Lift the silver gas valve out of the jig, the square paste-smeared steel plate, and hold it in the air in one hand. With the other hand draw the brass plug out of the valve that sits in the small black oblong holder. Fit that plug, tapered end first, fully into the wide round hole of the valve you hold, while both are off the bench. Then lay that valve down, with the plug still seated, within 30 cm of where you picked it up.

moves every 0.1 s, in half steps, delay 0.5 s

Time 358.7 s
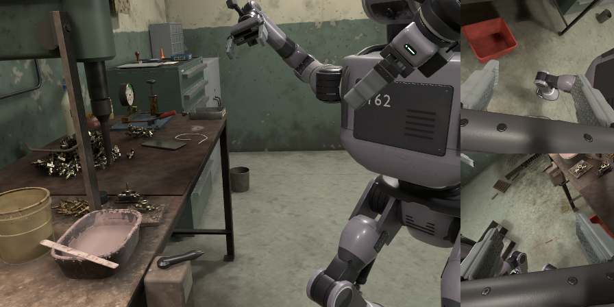C518 R510518537488547413410532530094e568541601 L553528404459567562566474571094e627541358

hold
Re492508500
Re473526499
Re459538498 Le498502499
Re456538495
R500502500e459534491 Le502498501
Re457534489
Re459528489
Re462526488
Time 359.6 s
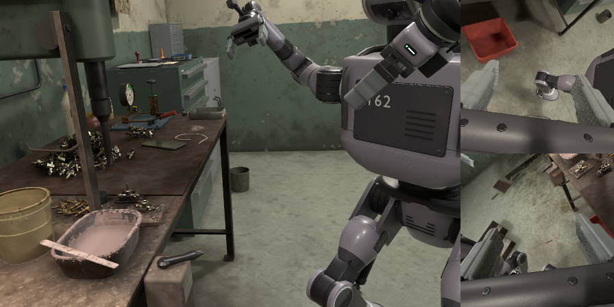C518 R510518537487547413410532530094e563546601 L553528404459567562566474571094e627541358

Re458526485
Re464516487
Re465520485
Re467516485
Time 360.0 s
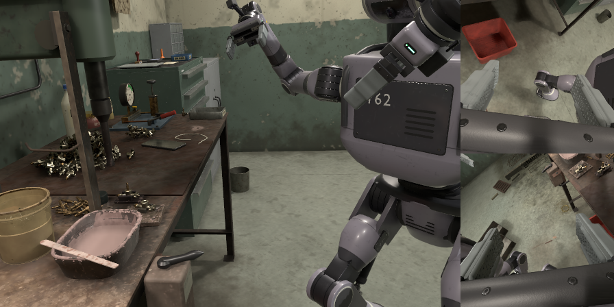C518 R510518537487547413410532530094e555552599 L553528404459567562566474571094e627541358

Re467516483
R498504493500502500460
R492508481502506501460
R486518467504514501460
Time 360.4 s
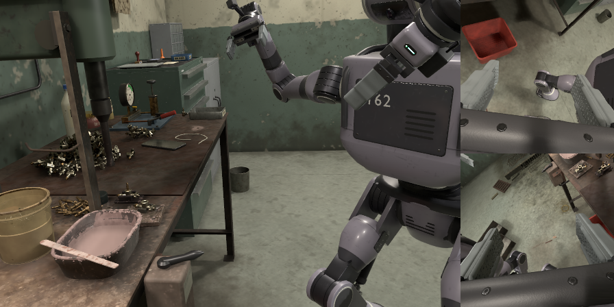C518 R510518537487547413410532531094e547557596 L553528404459567562566474571094e627541358

R480526451504520501500e504508499
R472534435506528502460
R465540421507534504487
R463544414507538504500
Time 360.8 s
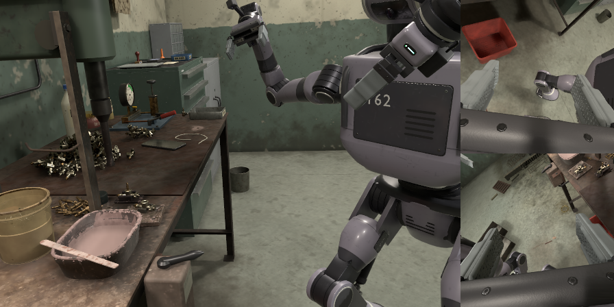C518 R510518535485547413411532533094e543559594 L553528404459567562566474571094e627541358

R463544412507540504500
R461546411508540502500e463460490
R461546411507540504500
R461546411509540504500
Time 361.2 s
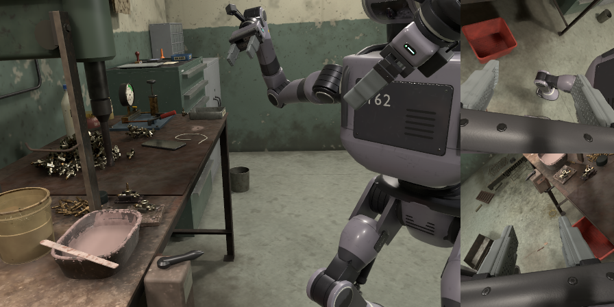C518 R504525522468551420419528551054e544560595 L553528404459567562566474571094e627541358

R463544414509540504500
R463544412507540504500
R465544412507540504500
R466544415507540504500e398446370
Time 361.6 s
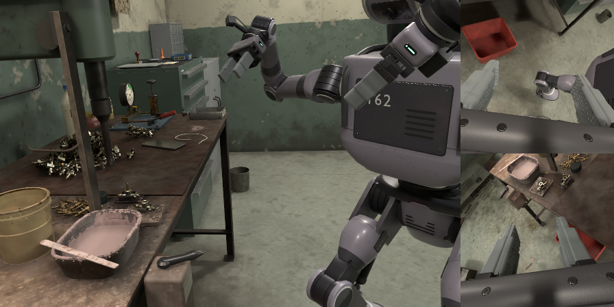C518 R496535503446554436436523573048e537552593 L553528404459567562566474571094e627541358

R465544412507540506500e414448354
R465542414509540506500
R466544415509540504500
R468546415507540504500e471480343
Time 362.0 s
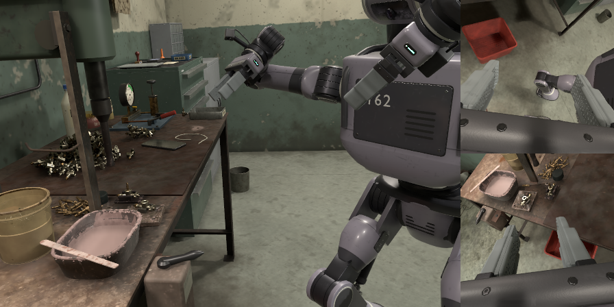C518 R488545485429556457459517589048e515538576 L553528404459567562566474571094e627541358

R469546413507540504500e492466347
R470542416509540504500e512460352
R468544415509540504500e529464350
R465546421507538504500e536488361
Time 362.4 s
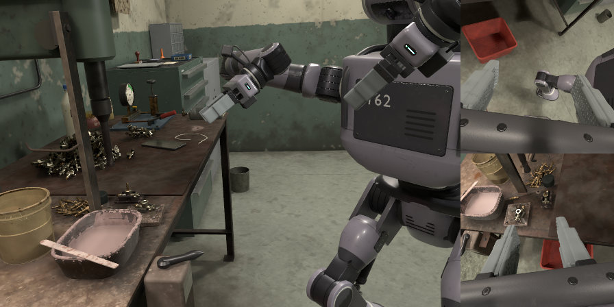C518 R481554467419555482485510598048e500530544 L553528404459567562566474571094e627541358

R460550425507536504500e540520370
R451560444506530502500
R440570470504522501500
R439564496502512501500
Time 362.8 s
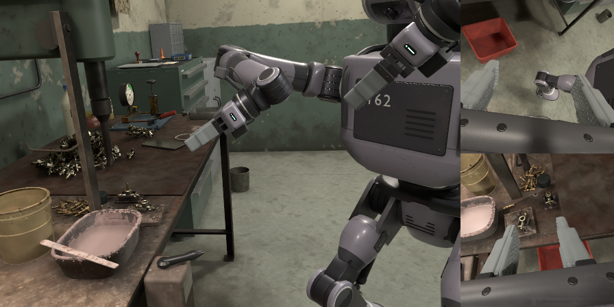C518 R474564448416553510514504599048e502523512 L553528404459567562566474571094e627541358

R448554509
R466534512
R483516508
hold
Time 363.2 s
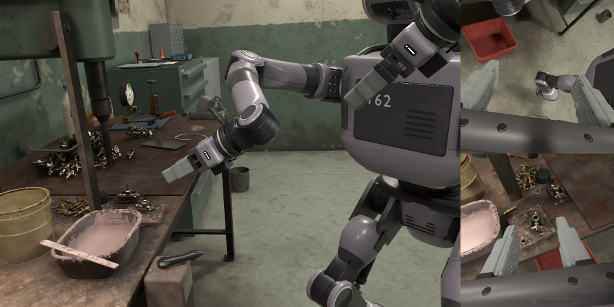C518 R464577437419550531536500593048e508531490 L553528404459567562566474571094e627541358

hold
R495516505500498500492
R491530510
R489532512500498500500
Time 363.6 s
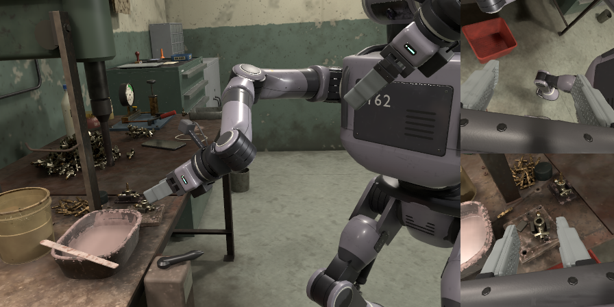C518 R456584438420550533538500592048e508536489 L553528404459567562566474571094e627541358

R487524509
R486518507
R486512507
R491508504
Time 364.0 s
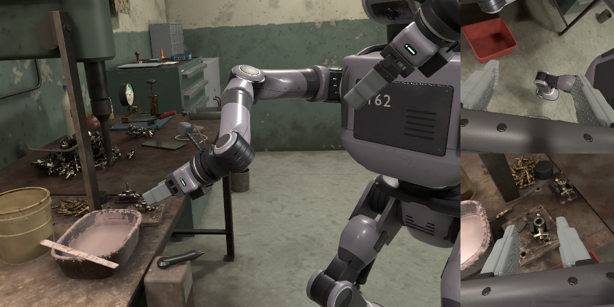C518 R455587439419550532537500593048e507538490 L553528404459567562566474571094e627541358

hold
hold
R500498500500500500460
hold
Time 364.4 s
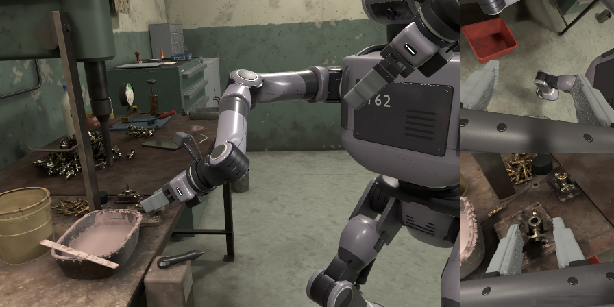C518 R452592441419550532537500593040e506540491 L553528404459567562566474571094e627541358

hold
hold
hold
hold
hold
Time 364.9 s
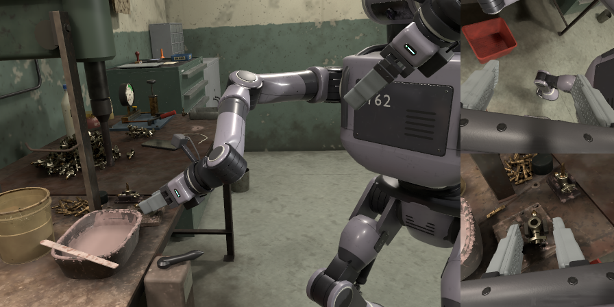C518 R452592441419550532536500593040e506540491 L553528404459567562566474571094e627541358

hold
R502482501
R506462500500498500500
R515444498502490501500
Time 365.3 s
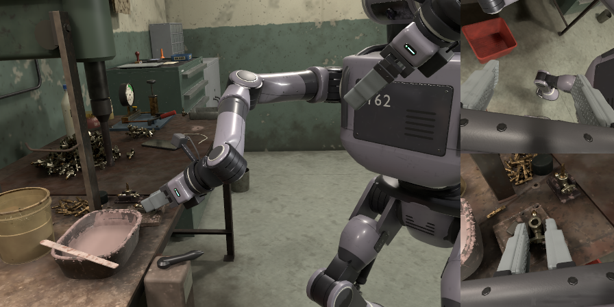C518 R452592441419550532537500593023e506540491 L553528404459567562566474571094e627541358

R525438498506480502500
R526452503512468503500
R525470509515456504500
R523486514517452505500
R521490516515452506500 L499500502500500500460
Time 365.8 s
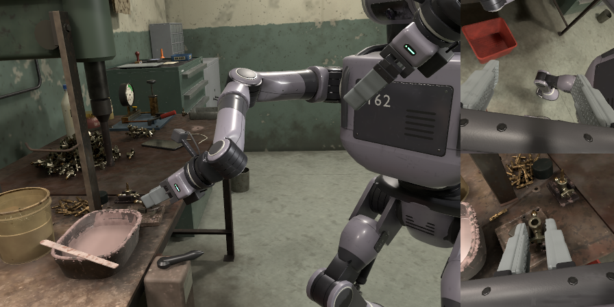C518 R453587441419550530535500594023e505535494 L553528404459567562566474571094e627541358

R521494514515450506500e490472570 L493506504497502503460
R521496514515450504500 L482514512496504507460
R524496512517450505500 L465526522493508511500
R524496512517450505500 L453534531490512516500
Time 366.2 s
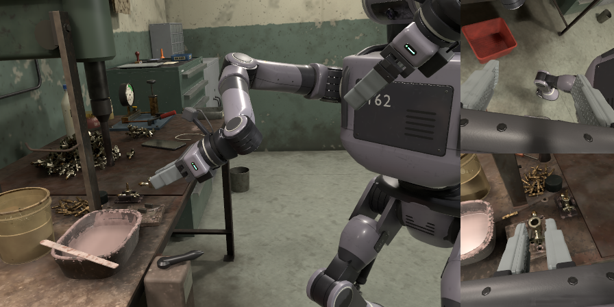C518 R458578442412546512509492599023e502527506 L553528404459567562566474571094e627541358

R525498515515450504500 L443542537487514519469
R527498515515450504500e501516591 L440546540484514521500
R527498515515450504500e503532598 L437546542484514523500
R527498515515450504500e509540600 L436546541486516523500
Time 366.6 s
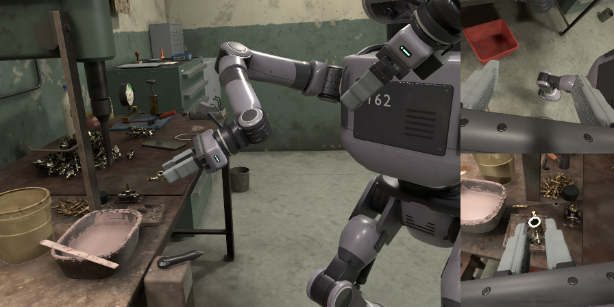C518 R463576445411542484473480594023e500522521 L551530405458566562568478570080e624542359

R529498516515450504500e516542595 L438544540486516521500
R529500516517450505500e522538590 L438546540486514521500
R528500518517448505500e527536579 L437544542486514523500
R530498518517448506500e529526570 L438544540486514523500
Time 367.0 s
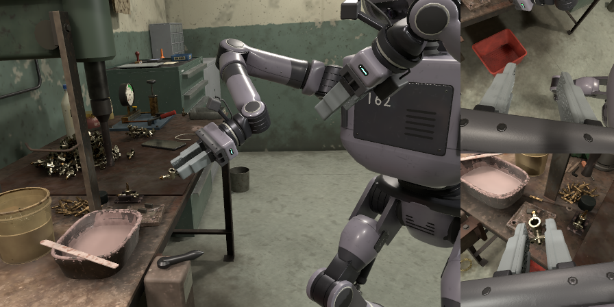C518 R469575448421543457442468575023e501525541 L539539413455567559577495564054e616546362

R532498519515450506500e530516560 L438544540484516523500
R532498519515448504500e529510549 L438544540484516523500
R530498520515450504500 L440544540486514521500
R530498520515452506500 L442542539487512519500
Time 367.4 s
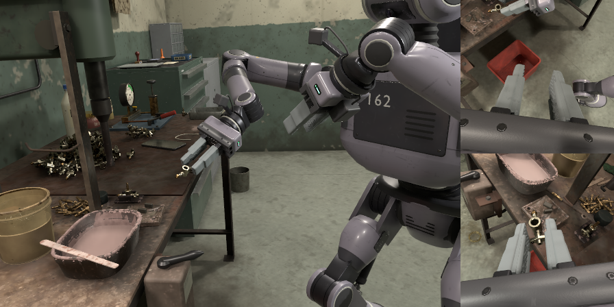C518 R475575452439547436421458544023e505533559 L525549422451565558583515554033e607551368

R526500517513458505500 L444540541489512518500
R522500512512466503500 L443542545490510516500
R516500508508476502500 L445540552493508513500
R511498505504486501500 L452536556494504509500
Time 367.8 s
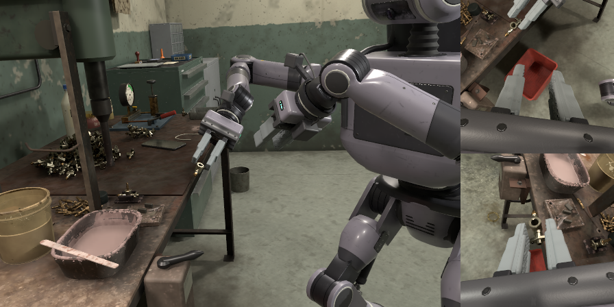C518 R482575456464554424412453508023e511536570 L511559431448564556585534541033e599555376

R505500505502490501500 L462528550497502505500
R505500503502492501500 L474520537
L487510519
R502500501 L496504507
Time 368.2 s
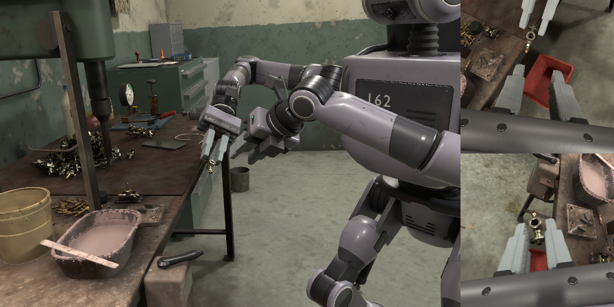C518 R487574459484560421416450480023e513536573 L499568440445562556583547530033e591558385

hold
hold
L493506511502496499496
L485510519504494499500
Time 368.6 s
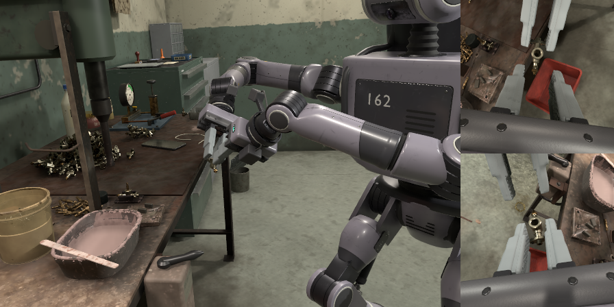C518 R488574460489561421417450473023e514537573 L492574450444561556582550527033e586559393

L482512522504494499500
L486512515
L488510513502498501500
L489510510
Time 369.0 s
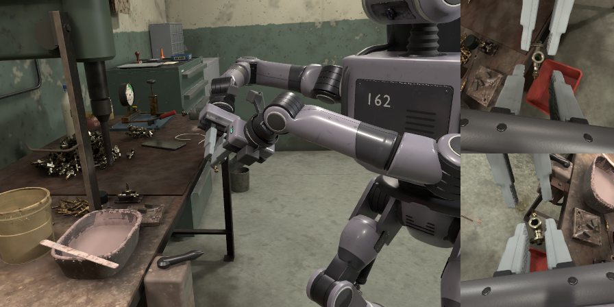C518 R488574460489561422418450473023e514537573 L491574451443561555582550529033e586559393

hold
L498502501
hold
L500500500500500500470
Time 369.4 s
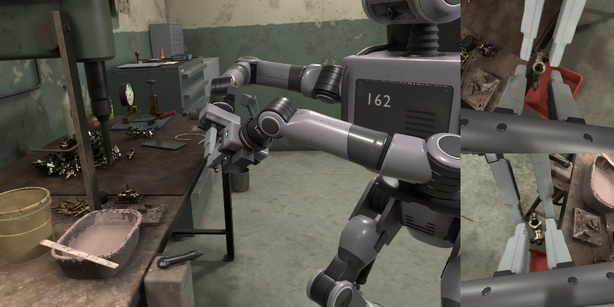C518 R488574460489561422417450473023e514537573 L488577455442560555581549532029e584560397

hold
hold
hold
hold
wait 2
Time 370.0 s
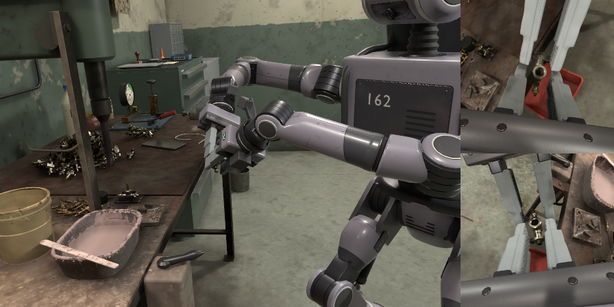C518 R488574460489561422417450473023e514537573 L487578455442560555581549532029e583560398

hold
R500500500499498502511
hold
R500500500500500500500
hold
R501494511
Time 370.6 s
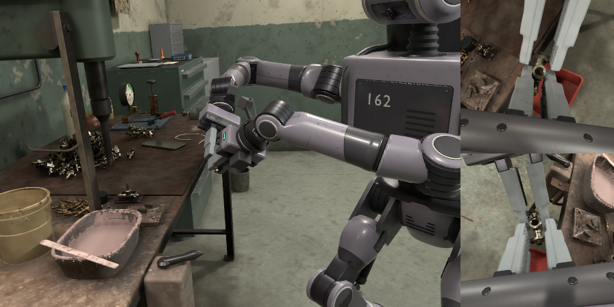C518 R488574460489561422417450473023e514537573 L487578455442560555581549532015e583560398

R501480527501502498500
R487476534497510495512
R464484526490524489500
R444496516486534482500
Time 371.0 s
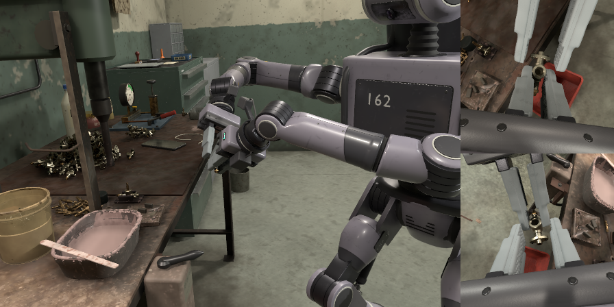C518 R488574460489561421418450473034e514537573 L487578455442560555581549532015e583560398

R431500511485540479500
R425502509483544477500
R427504510483544477500
R427504512483544477500
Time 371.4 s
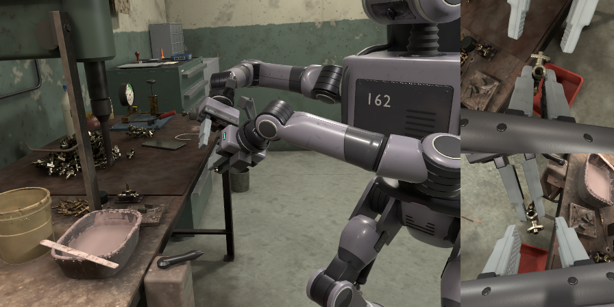C518 R485570466485559421414453481046e517540578 L487578455442560555581549532015e583560398

R427504512483544479500
R425506511483546479500
R423508511483546477500
R422514505483542479500
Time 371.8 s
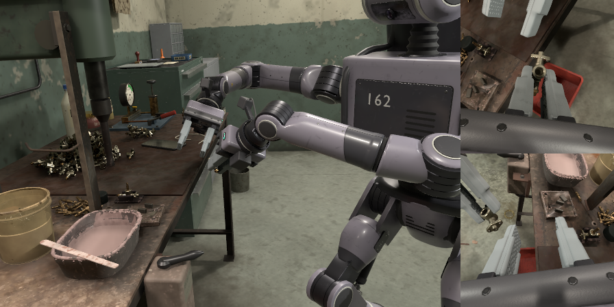C518 R469571468469553421406468515046e517541578 L487578455442560555581549532015e583560398

R423524494485540479500
R434534485489530485500
R454536478
R475528479498504499500
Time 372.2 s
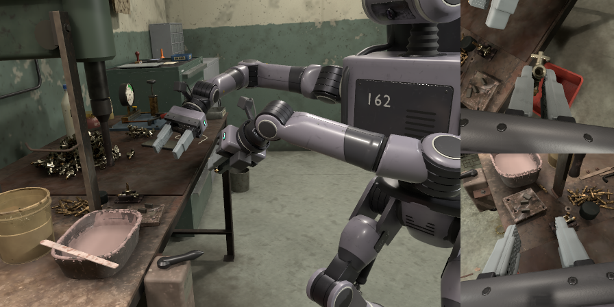C518 R453572471453550427413487548046e514539574 L487578455442560555581549532015e583560398

hold
hold
hold
hold
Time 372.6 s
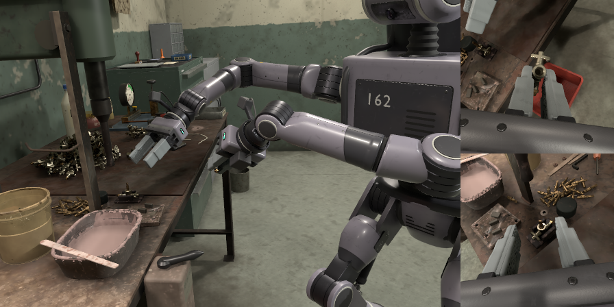C518 R440579468444550434424500565046e508537565 L487578455442560555581549532015e583560398

R492514490500500500486
R484528481500500500476
R483528479e485498469
R486520484
R488514484
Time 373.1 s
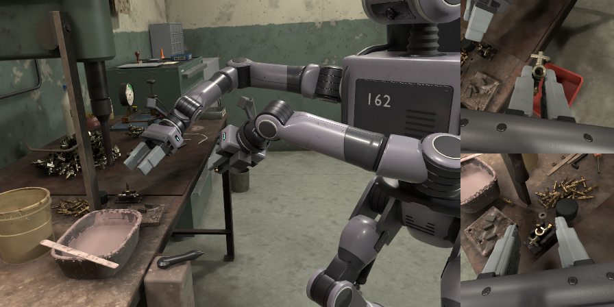C518 R439580466444550434424500565046e507537563 L487578455442560555581549532015e583560398

R487512486
R492506492
hold
hold
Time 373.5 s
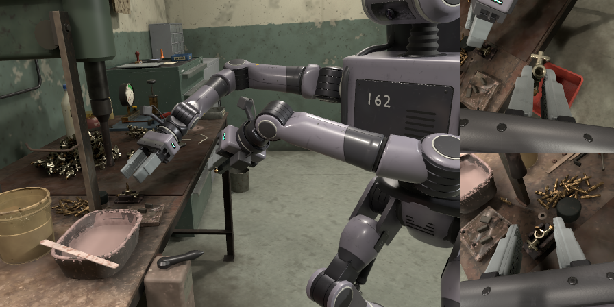C518 R436585463444550434424500565022e504537557 L487578455442560555581549532015e583560398

R500500500500500500478
hold
hold
hold
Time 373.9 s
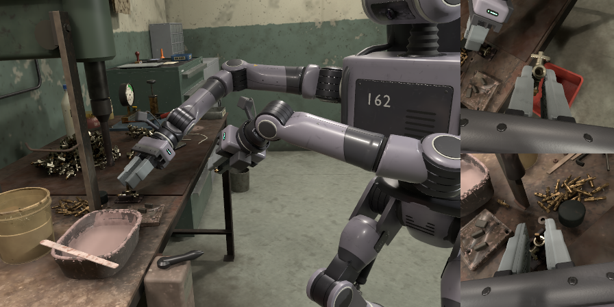C518 R434587461444550434424500565022e503538555 L487578455442560555581549532015e583560398

hold
hold
hold
hold
R500486500
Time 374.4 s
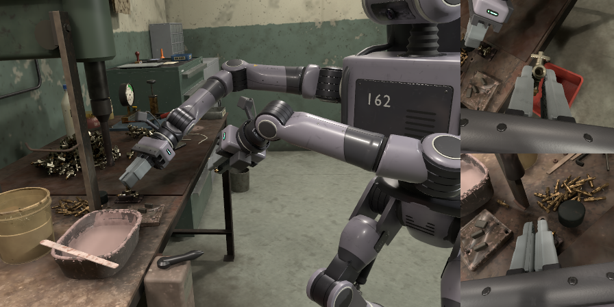C518 R434587461444550434424500565005e503538555 L487578455442560555581549532015e583560398

R502470501
R507462506
R515466514
R538466530503494503500
R565464538505486505500
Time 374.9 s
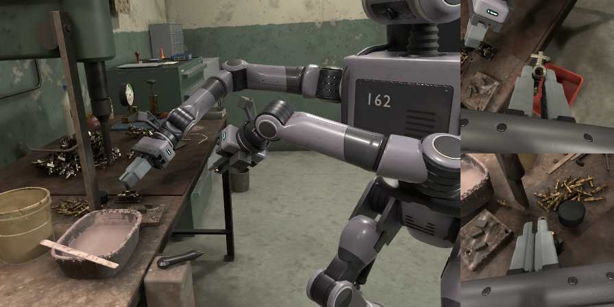C518 R434587461444550434424500565005e503537555 L487578455442560555581549532015e583560398

R588468527509470513500
R603474510515458521500
R608478499519452523500
R611478496519448523500
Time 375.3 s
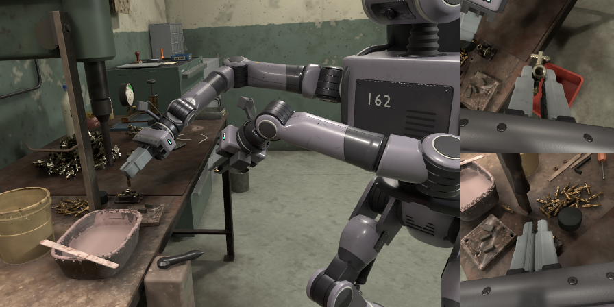C518 R436579463444550434424500565005e506535561 L487578455442560555581549532015e583560398

R611480496519446523500
R610480498519446523500
R610480498519448523500
R610482498519448523500
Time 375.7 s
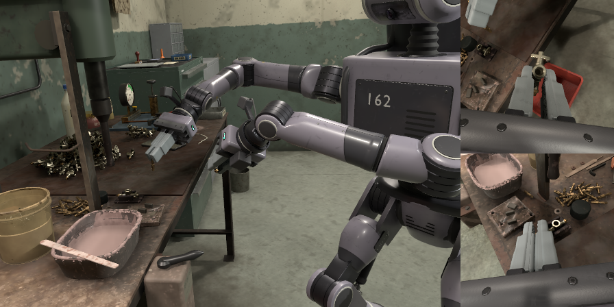C518 R455573468454550427412485546005e514539574 L487578455442560555581549532015e583560398

R604484496519450523500
R593488491517456521500
R564502475511470513500
R534514463505484505500
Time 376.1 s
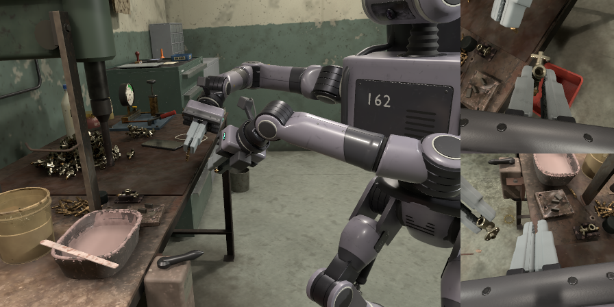C518 R478568468474554420406465507005e519542580 L487578455442560555581549532015e583560398

R513514472
R503506488
R500500500499500502500
hold
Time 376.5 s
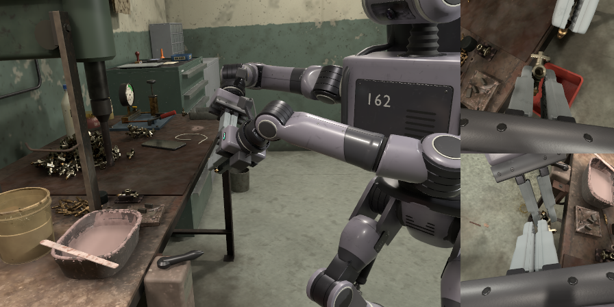C518 R499565466491562422417452472005e518541579 L487578455442560555581549532015e583560398

hold
hold
hold
R499500498
